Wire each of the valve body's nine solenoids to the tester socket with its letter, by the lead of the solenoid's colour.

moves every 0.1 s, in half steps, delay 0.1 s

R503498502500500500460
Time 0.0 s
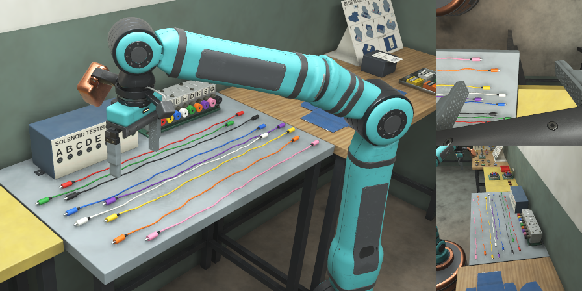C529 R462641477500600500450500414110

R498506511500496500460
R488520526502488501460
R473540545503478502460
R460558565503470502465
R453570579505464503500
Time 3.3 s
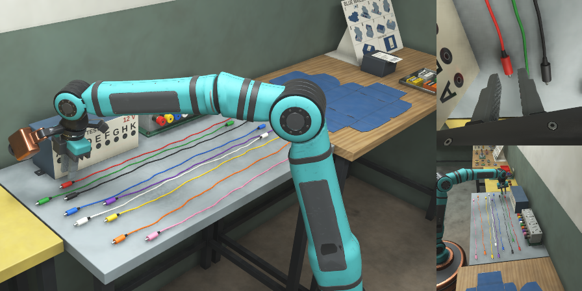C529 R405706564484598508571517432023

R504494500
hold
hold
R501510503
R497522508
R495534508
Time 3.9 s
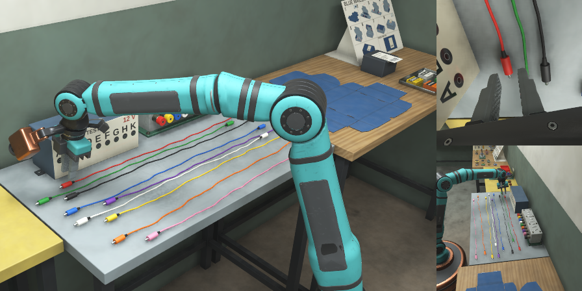C529 R405707564484598508571517432023

R493536510
R495536508
R497534508
R500528504
R499518502
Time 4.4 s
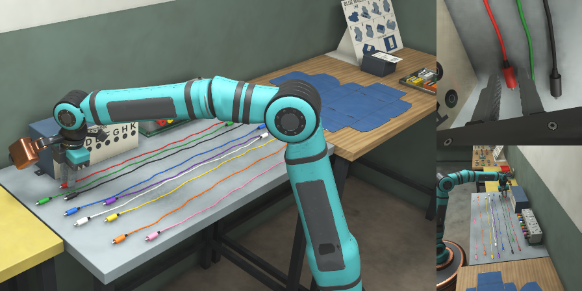C529 R403715566484598508571517431023

R502508501
R502502501
hold
R502500501501500498478
hold
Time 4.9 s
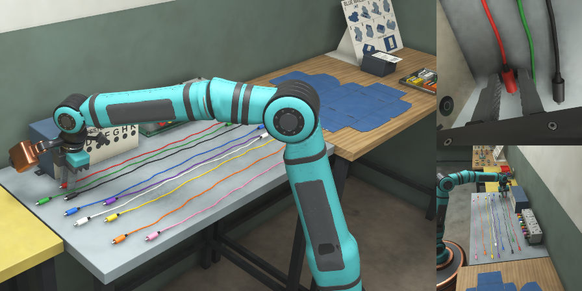C529 R403717566484598508571517432013

hold
hold
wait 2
R504486500499508502500
R506472499499518502500
R508458498497532501500
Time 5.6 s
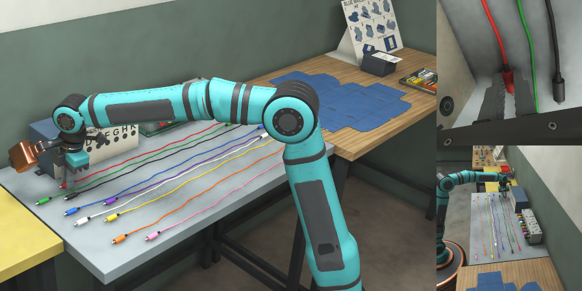C529 R403716566484598508569517430013

R510454499496540500500
R511456502493546500500
R509458504494548501500
R510456507494548501500
R510458507496548500500
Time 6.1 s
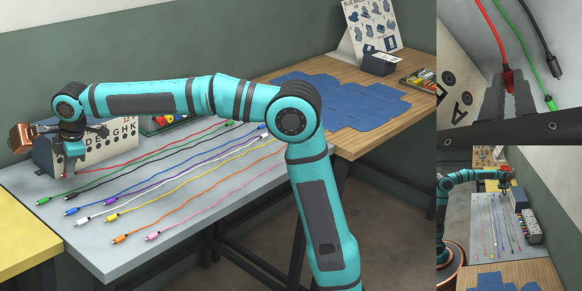C529 R404707566487599509545514412013

R512460510494548498500
R514460511494548501500
R517462514494548501500
R521464516494546501500
R524470518494546498500
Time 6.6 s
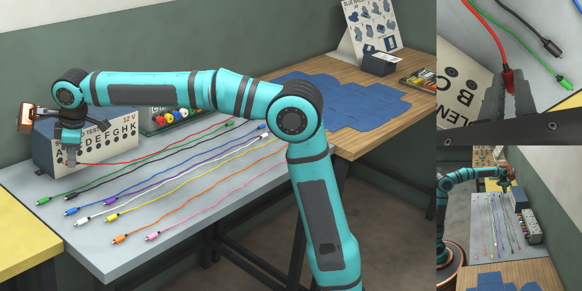C529 R407700568490599509511510401013

R526476522494548498500
R531482522494548498500
R531488525494548501500
R533494526494548501500
R530500527496548500500
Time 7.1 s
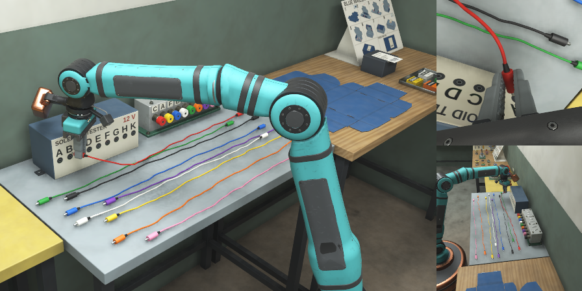C529 R412696573493600507477505403013

R525508528496548500500
R519516529496546500500
R510522525496546500500
R502526523494546498500
R493528519496540500500
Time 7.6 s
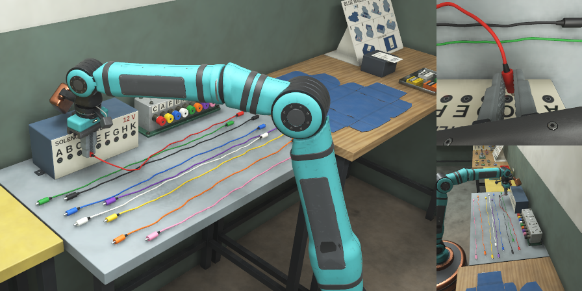C529 R416699578496600505445502417013

R491528518496532500500
R492518512497520501500
hold
hold
hold
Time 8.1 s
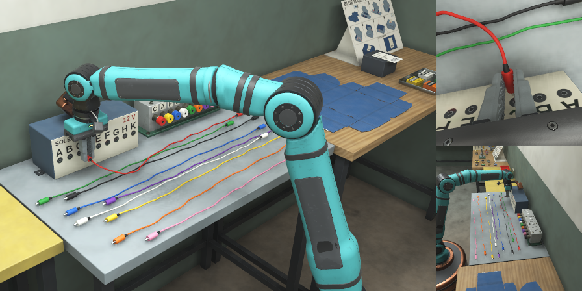C529 R414704581497600503430500428013

R496498507
R490498512
R485498516
R486498515
R487496513
R489496514
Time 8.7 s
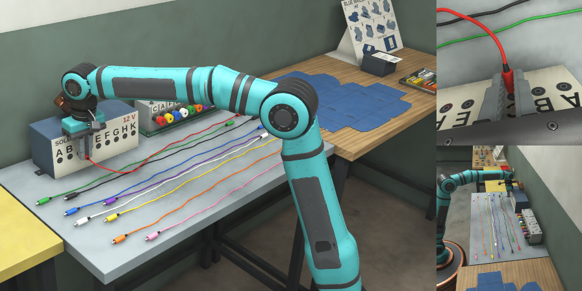C529 R412704583497600503430500428013

R486496515
R486498515
R487498513
R491498511502500504500
hold
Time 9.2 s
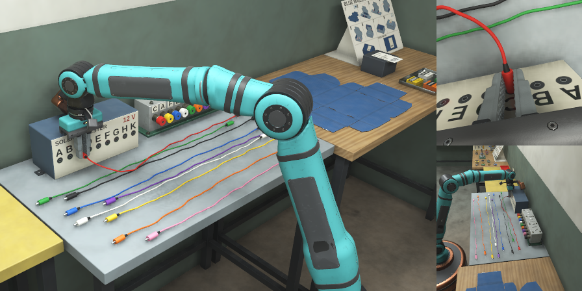C529 R410704585499600502430501428013

hold
R498498503
R503498499
R504498498
R504496498502500504500
hold
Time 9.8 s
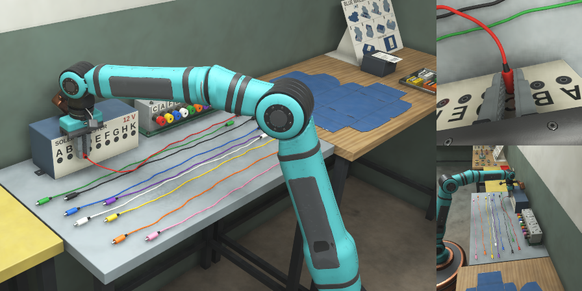C529 R410704585497600503430500428013

hold
hold
hold
R503496499500500500510
hold
hold
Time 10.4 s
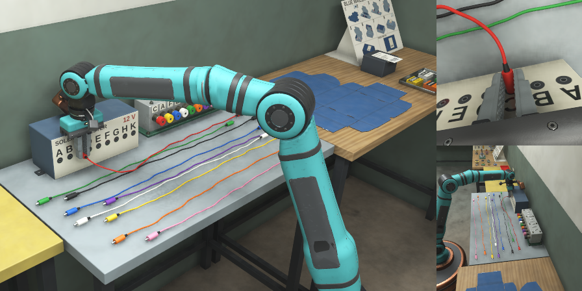C529 R410704585497600504430500428022

hold
R507488500500502500500
R517466499500508500500
R539452513502516501500
R566450538502524501500
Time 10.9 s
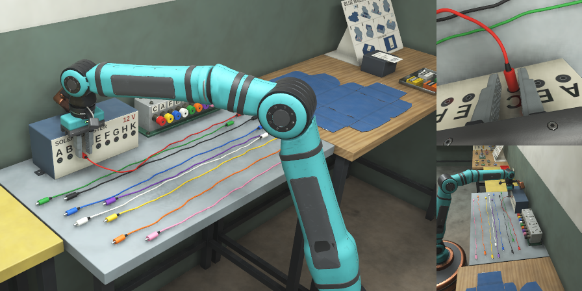C529 R413700585497600504427500431023

R589462565503532499500
R602476585503536499500
R605486592503538499500
R606494594504538500500
R605496596504538500500
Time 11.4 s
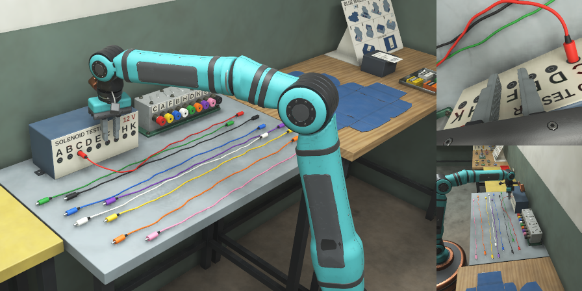C529 R430695599498600506414501449023

R605498596506538499500
R604498598506538499500
R605498596504538498500
R605498596503540499500
R605498596503540499500
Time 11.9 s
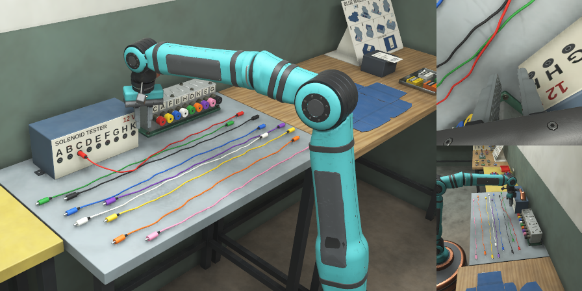C529 R451695620500600509403502475023

R603496595506538499500
R603496595506538499500
R603498595506538499500
R603498595506538499500
R603498595506538499500
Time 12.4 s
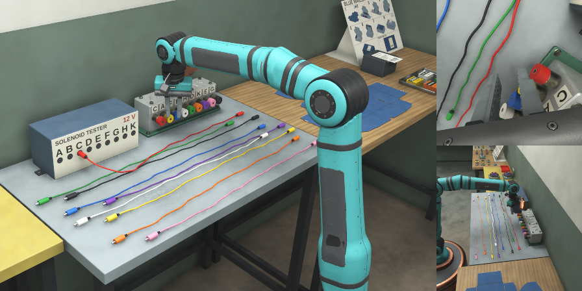C529 R475695643503599511400502507023

R603498595504538498500
R603500595504538498500
R603504595504538498500
R603510595506538499500
R601516594504540500500
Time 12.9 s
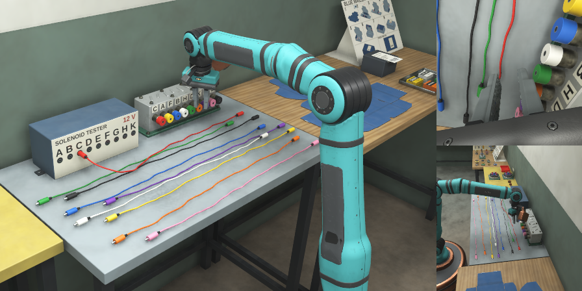C529 R496696663507599512406502534023

R602524592504540500500
R602530589506538499500
R598536587504538498500
R595540585504538498500
R586540577504534498500
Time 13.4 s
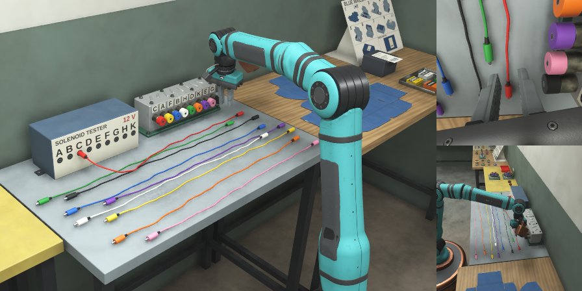C529 R517703683510599512420501559023

R572534561503528499500
R549524541503518499500
R526510519503510499500
R510502507
hold
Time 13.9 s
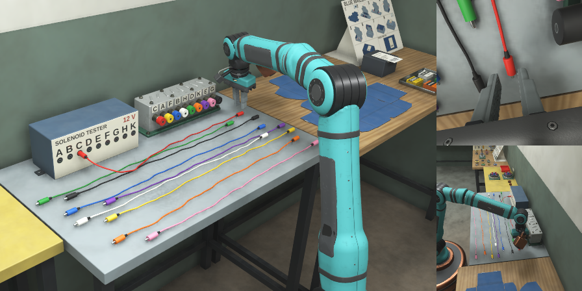C529 R527708692512599512428500570023

hold
hold
R499498497
R498498496
hold
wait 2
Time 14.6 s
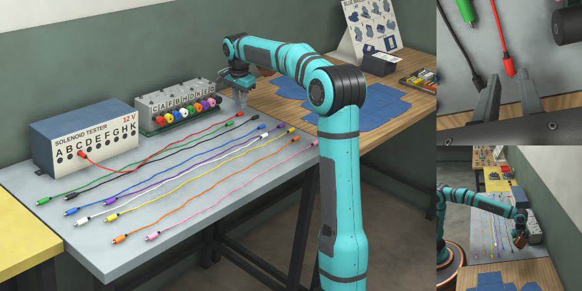C529 R527708692512599512428500570023

R501514498
R501530498
R501542498
R501538498
R501528498
R501518498
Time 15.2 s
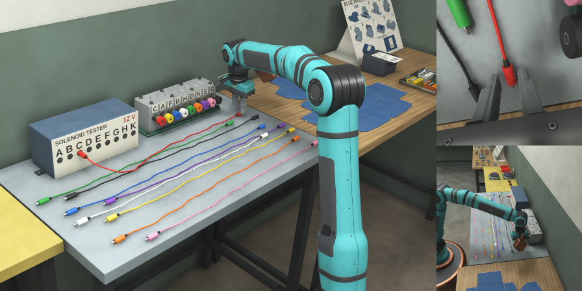C529 R527714692512599512428500570023

hold
hold
hold
R499496497500500500477
hold
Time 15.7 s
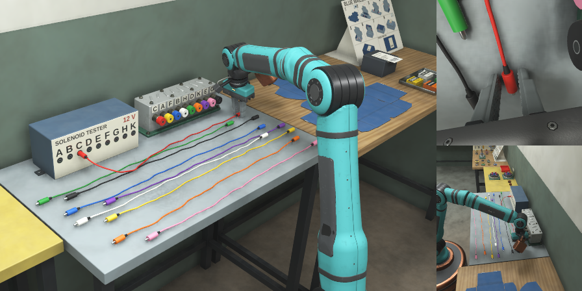C529 R527717692512599512428500570023

hold
hold
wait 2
R500474496502492501500
R499448494502484501500
R494420487502470501500
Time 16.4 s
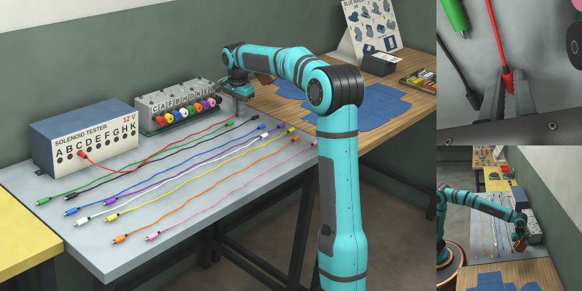C529 R527716692512599513427500568013

R485408479500462500500
R469416463500454500500
R454430449500452500500
R442452434500452500500
R435468427500452500500
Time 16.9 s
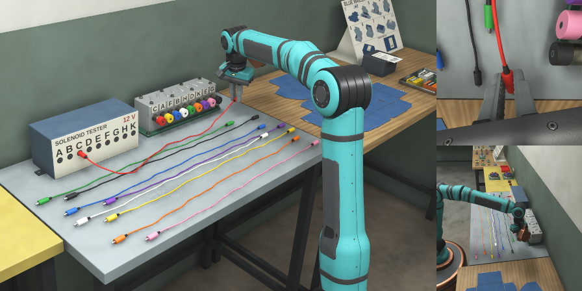C529 R520699684507598516409500541013

R431480422500452500500
R430488421499450502500
R430494421499450502500
R430496421499452502500
R428496423500452500500
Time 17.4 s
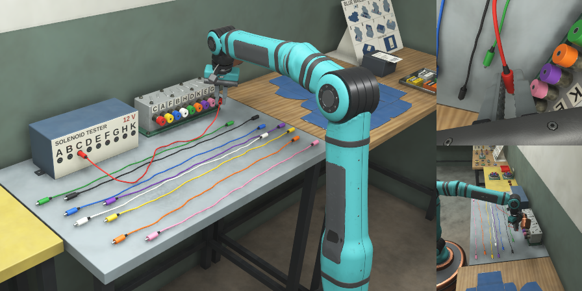C529 R507696670502599517400500509013

R430496421502452501500
R430496421501452503500
R430498421499452502500
R430496421499452502500
R428498423500452500500
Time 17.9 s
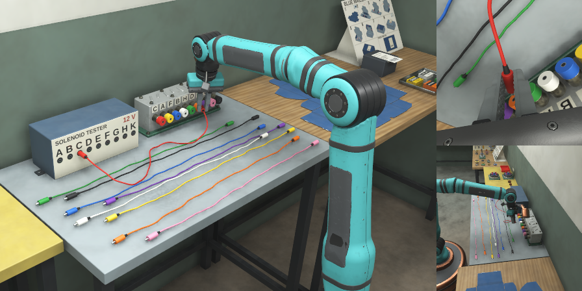C529 R490696652495598517404500470013

R427500425499452502500
R426506426499450502500
R425514432499450502500
R424524444500452500500
R438534467499462502500
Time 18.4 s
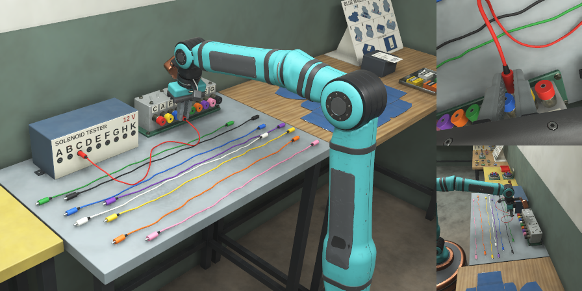C529 R476698638490598514419500441013

R453538491499472502500
R476530504499484502500
hold
hold
hold
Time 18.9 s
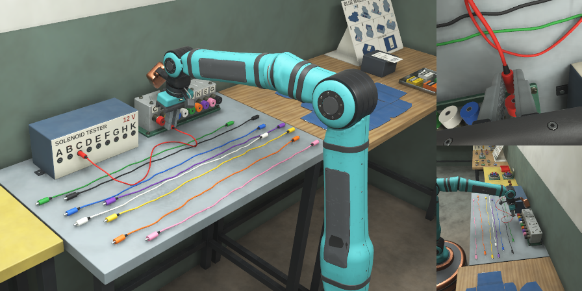C529 R468704636488599512430500429013

R496498507
R490498512
R486498517
R485498516
R486496515
